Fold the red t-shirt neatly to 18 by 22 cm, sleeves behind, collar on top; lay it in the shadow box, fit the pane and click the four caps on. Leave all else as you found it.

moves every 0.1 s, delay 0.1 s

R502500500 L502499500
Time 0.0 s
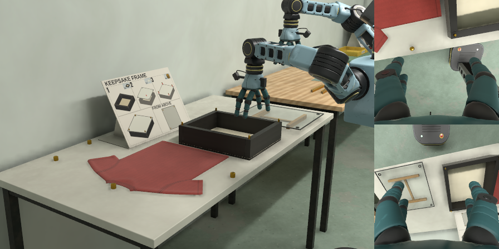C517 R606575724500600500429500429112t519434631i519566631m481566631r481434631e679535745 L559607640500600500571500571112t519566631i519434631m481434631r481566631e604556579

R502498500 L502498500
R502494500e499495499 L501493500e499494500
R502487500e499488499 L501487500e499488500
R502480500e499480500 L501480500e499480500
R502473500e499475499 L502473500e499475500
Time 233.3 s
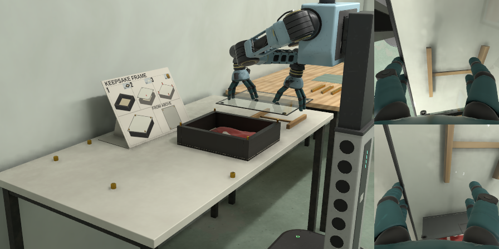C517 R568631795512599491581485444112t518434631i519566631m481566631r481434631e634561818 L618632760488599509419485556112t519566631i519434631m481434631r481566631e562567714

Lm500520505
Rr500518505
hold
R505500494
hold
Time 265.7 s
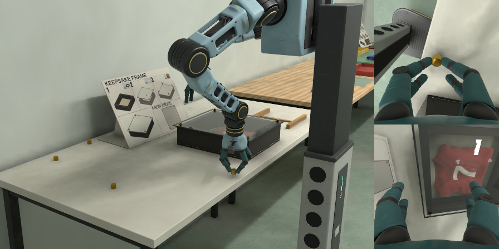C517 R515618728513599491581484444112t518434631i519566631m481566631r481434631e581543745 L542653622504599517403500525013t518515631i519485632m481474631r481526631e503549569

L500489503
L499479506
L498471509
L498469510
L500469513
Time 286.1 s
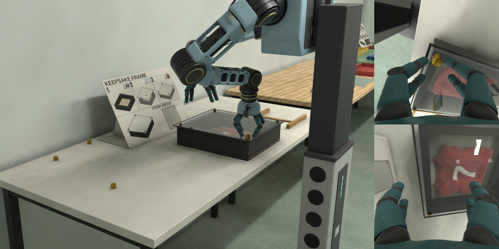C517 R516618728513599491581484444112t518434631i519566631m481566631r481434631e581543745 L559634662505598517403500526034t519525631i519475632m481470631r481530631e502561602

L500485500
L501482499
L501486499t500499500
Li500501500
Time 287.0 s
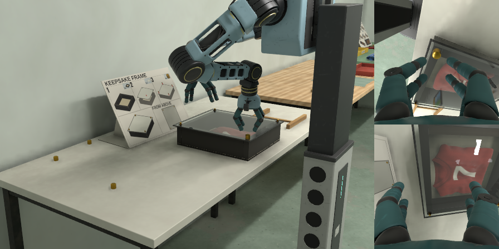C517 R516618728513599491581484444112t518434631i519566631m481565631r481434631e582543746 L559628662505598517403500525034t519525631i519475631m481474631r481526631e501559602

R509498511501516507500t500512500i500488500m500488500r500512500 L465488479
R510498512501518508500t500512500i500489500m500489500r500511500 L462487477
R510498513502519508500t500512500i500489500m500489500r500511500 L460490476500499501500
R510498513502519508500t500512500i500489500m500489500r500511500 L459493477500498501500
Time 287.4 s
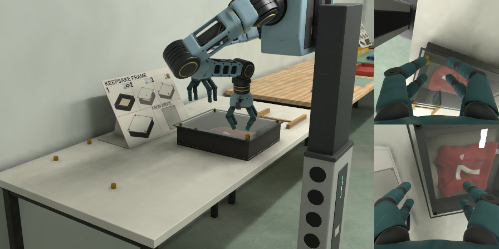C517 R518618732504599491572490431086t518450631i519552631m481552631r481448631e589544751 L548624656505598517403500525034t519525631i519475631m481474631r481526631e496551590

R510499513502519508500t500511500i500489500m500489500r500511500 L459499477499496501500
R510499513502519508500t500512500i500489500m500489500r500511500 L458502478499495500500
R510499513501519508500t500512500i500489500m500489500r500511500 L458505477500494500500
R510499513501519509500t500512500i500488500m500489500r500512500 L457506477500494500500
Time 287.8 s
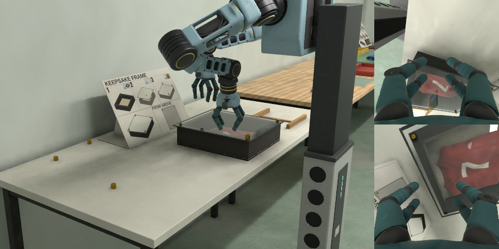C517 R520618736494600493556498417058t518465631i519539631m481539632r481461631e598544755 L535624649504598517402500522034t519525631i519475631m481474631r481526631e495543577

R510499513501519509500t500505500i500488500m500488500r500512500 L457506477500494501500
R510499513502519509500t500504500i500495500m500495500r500505500 L457506477500494501500
R510499513502519508500i500495500m500495500r500505500 L457506478500494501500
R510499513502519508500t500506498i500493498m500493498r500507498 L457506478500494500500
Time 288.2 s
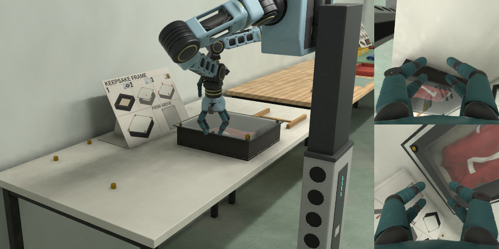C517 R523618740483599497537504407039t518473631i519528631m481528632r481472631e606544758 L521626641503598517401500515034t519525631i519475631m481474631r481526631e497536567

R510499513502519508500t500501499i500498499m500498499r500502499 L457506478500494500500
R510499513502519508500t500499500i500499500m500499500 L457505478500494500500
R510499512502519508500r500499501 L458505478500494501500
R510498513502519508500 L458505477500494501500
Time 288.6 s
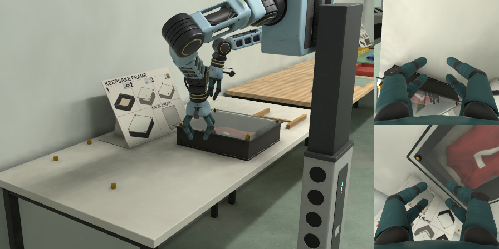C517 R525617744476597503519508402033t518476630i519525631m481525631r481475630e611544759 L509628636502598517400500510034t519525631i519475631m481474631r481526631e499533562

R510499512502519509500 L457506477500494501500
R510499513502519509500 L457506477500494501500
R510499512502519509500 L457506478500494501500
R510499513502519508500 L457505478500494500500
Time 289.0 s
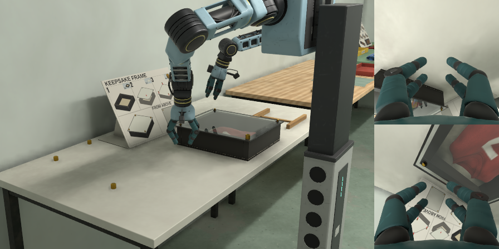C517 R528617749467594512495511401034t518475631i519525631m481525631r481475631e618544759 L494630627500598518400500503034t519525631i519475631m481474631r481526631e502529557

R510499512502519508500 L457505478500494500500
R510499513502519508500e512498501 L457505478500494500500
R509499512502519509500 L458506477500494501500
R509499513502519509500 L458506478500494501500
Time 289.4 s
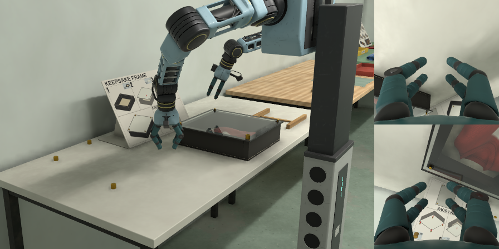C517 R531617753463590521473512404034t518475631i519525631m481525631r481475631e623544760 L480632621500598518400501496034t519525631i519475631m481474631r481526631e502528557

R509499512501518509500 L458506478500494501500
R510499512501519508500 L457505478499494501500e494501508
R510499513502519508500 L457505478499494501500e493502510
R510499513502519508500 L457505478500494501500
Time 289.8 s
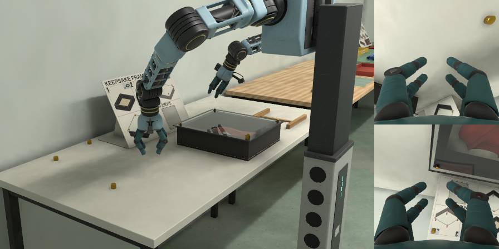C517 R533616758460586530453509412034t518475631i519525631m481525631r481475631e626544759 L466634614499598517401500490034t519525631i519475631m481474631r481526631e501529558

R509499513502519509500 L458506478500494501500
R509500513502519508500 L459508478500494501500
R509499513502519508500 L461514479
R509499513502519508500 L463520480
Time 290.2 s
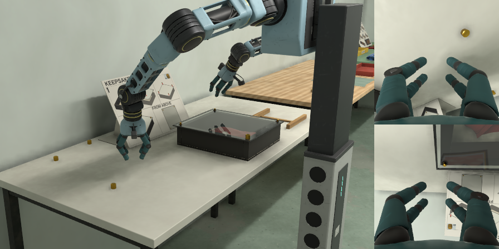C517 R536616762460582540436506424034t518475631i519525631m481525631r481475631e628546758 L453637607497598517401500483034t519525631i519475631m481474631r481526631e498531563

R509499513502519509500 L465526480
R509500512502518508500 L468526482
R507499509502513506500 L478520487
L489511492
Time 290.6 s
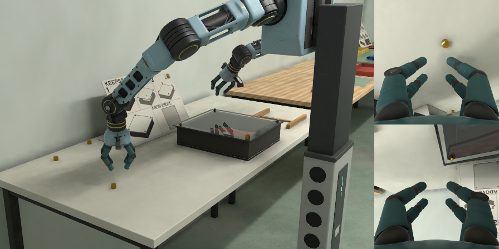C517 R538616766462578550421501438034t518475631i519525631m481525631r481475631e629548757 L441644601497598518402501482034t519525631i519475631m481474631r481526631e496540571

hold
hold
hold
hold
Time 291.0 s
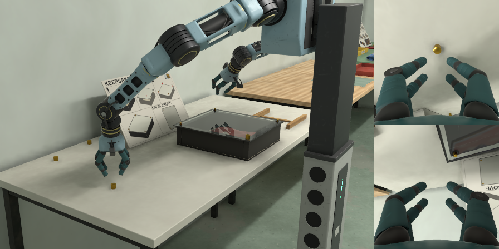C517 R539616767463577552419500442034t518475631i519525631m481525631r481475631e629548757 L439646599497598517402500482034t519525631i519475631m481474631r481526631e496541572

hold
hold
hold
R502500500 L501498501
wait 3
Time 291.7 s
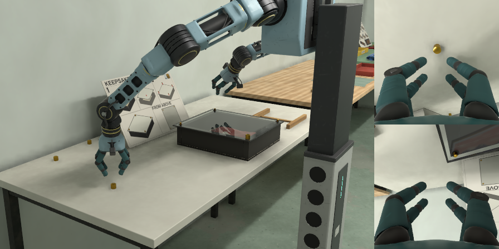C517 R539616767463577552419500442034t518475631i519525631m481525631r481475631e629548757 L439646600496598517402499482034t519525631i519475631m481474631r481526631e496541572

L502507498
L501515496500500499500
L501520496
L501520497
